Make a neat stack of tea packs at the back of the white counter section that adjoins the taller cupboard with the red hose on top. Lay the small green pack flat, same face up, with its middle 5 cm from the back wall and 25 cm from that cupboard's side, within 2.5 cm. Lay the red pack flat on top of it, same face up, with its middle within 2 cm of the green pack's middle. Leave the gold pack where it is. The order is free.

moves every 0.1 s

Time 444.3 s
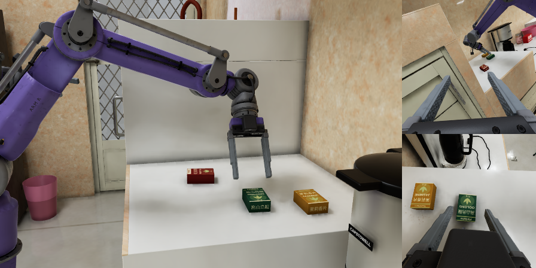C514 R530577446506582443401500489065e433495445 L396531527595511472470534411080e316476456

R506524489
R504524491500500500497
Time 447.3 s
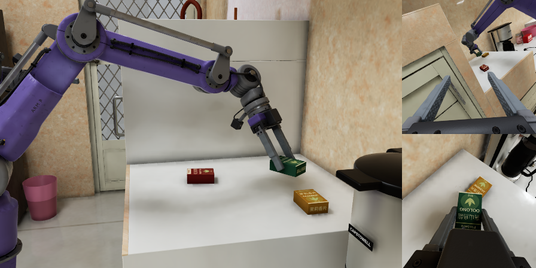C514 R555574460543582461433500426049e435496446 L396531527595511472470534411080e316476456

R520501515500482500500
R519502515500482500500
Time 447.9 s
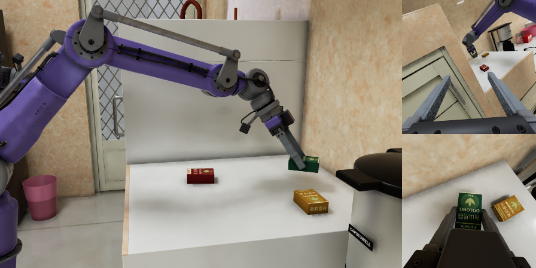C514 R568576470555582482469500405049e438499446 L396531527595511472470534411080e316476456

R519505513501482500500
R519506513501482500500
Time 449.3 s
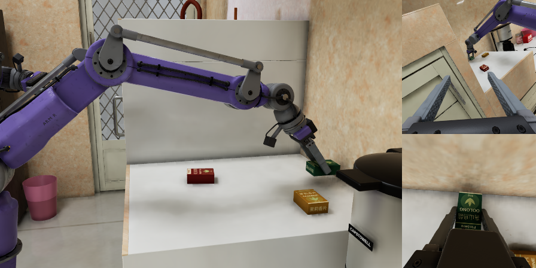C514 R583582478557581510516500401049e449509444 L396531527595511472470534411080e316476456

R505511502
R505513501
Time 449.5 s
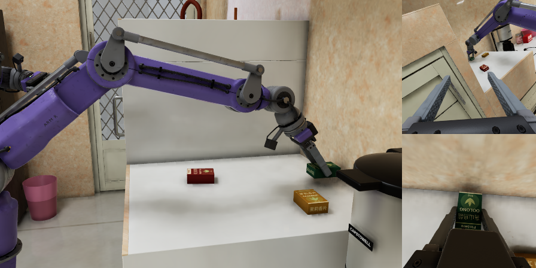C514 R584585479557581510517500402049e450511444 L396531527595511472470534411080e316476456

R503513501
R501509501
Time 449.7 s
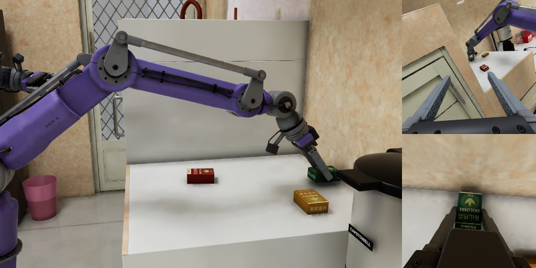C514 R584588479557581510517500402049e451512444 L396531527595511472470534411080e316476456

R500506500499500501521
hold
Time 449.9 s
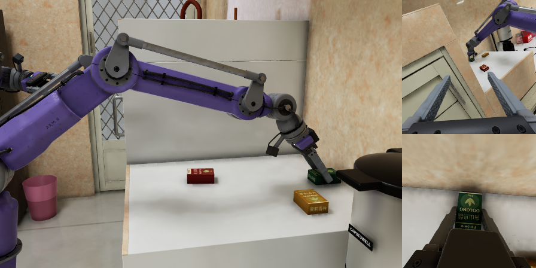C514 R584589479557582510517500402053e452513444 L396531527595511472470534411080e316476456

R500501500500500500500
hold
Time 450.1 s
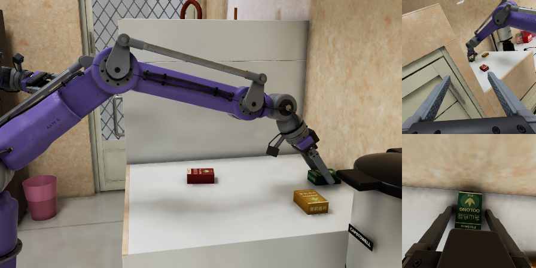C514 R584589479556582509517499402070e452513445 L396531527595511472470534411080e316476456

hold
hold
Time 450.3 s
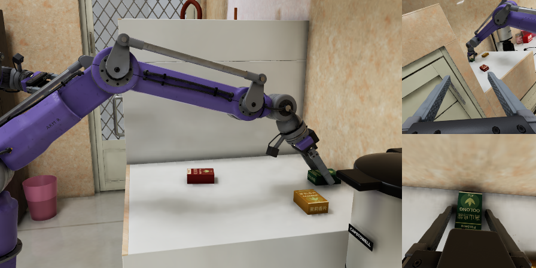C514 R584589479557582510517500402070e452513445 L396531527595511472470534411080e316476456

R495491500
R488481499
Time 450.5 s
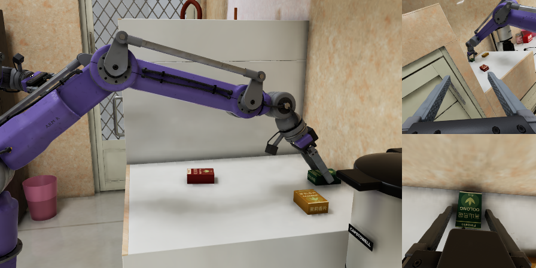C514 R583587479557582510517500402070e451512444 L396531527595511472470534411080e316476456

R478475499
R468473500
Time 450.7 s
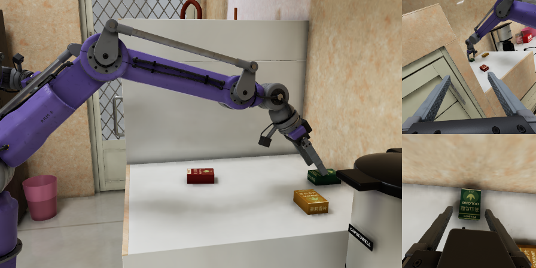C514 R577581479557582510517500402070e447506444 L396531527595511472470534411080e316476456

R460474500500501500500
R454477500500502500500
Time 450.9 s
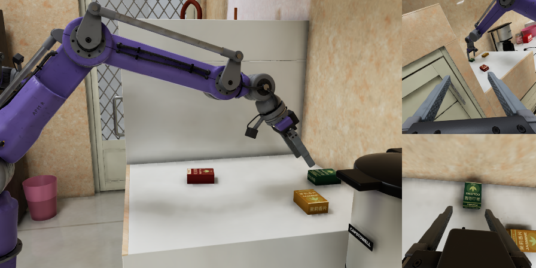C514 R568575479557582509516500401070e439498443 L396531527595511472470534411080e316476456

R450482501500503500500
R449486501500503501500
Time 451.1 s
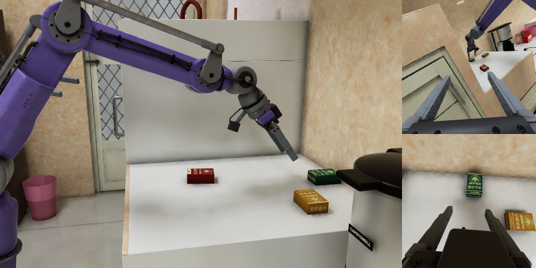C514 R556572479557582508514500401070e429491442 L396531527595511472470534411080e316476456

R448490501500503501500
R448492502
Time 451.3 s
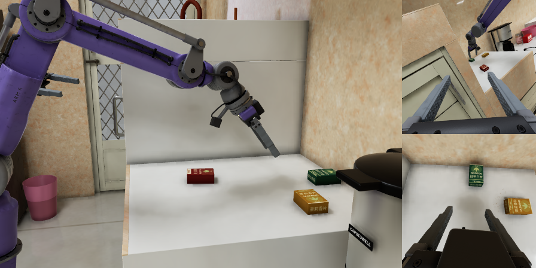C514 R545569479557582507512500401070e420486440 L396531527595511472470534411080e316476456

R447494502500502500500
R447496502500503500500
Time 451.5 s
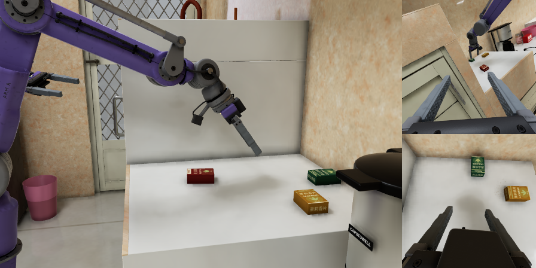C514 R533568480558582506510500401070e411481437 L396531527595511472470534411080e316476456

R447499502500503501500
R448501502500503501500
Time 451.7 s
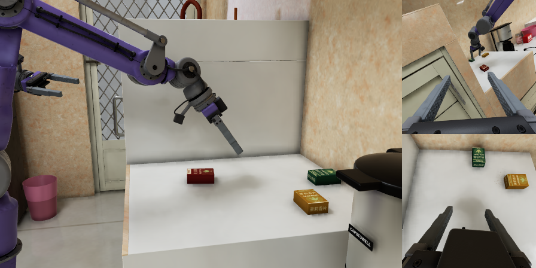C514 R521568480557582505508500400070e402479434 L396531527595511472470534411080e316476456

R448503502
R448506503500502500500
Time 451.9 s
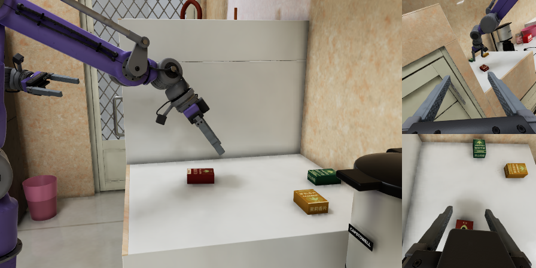C514 R509569481558582504507500400070e394477430 L396531527595511472470534411080e316476456

R453509502500503501500
R462511502500502501500
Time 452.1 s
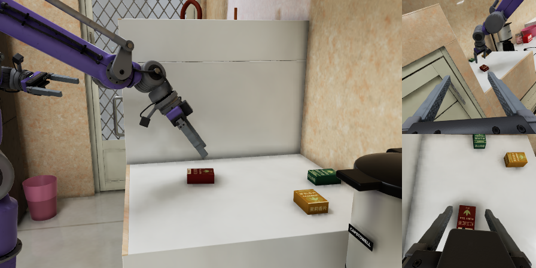C514 R499571481557582503504500400070e389476425 L395531527595511472470534411080e316476456

R475513502
R487513502500501500500
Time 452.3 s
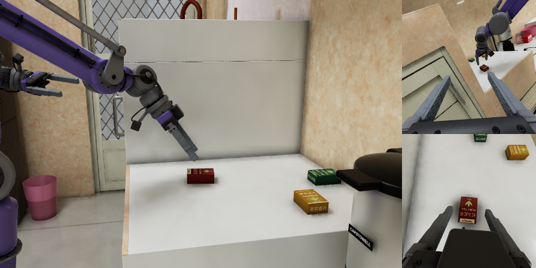C514 R495574481558582502504500400070e387476423 L396531527595511472470534411080e316476456

R495508501
R498503500
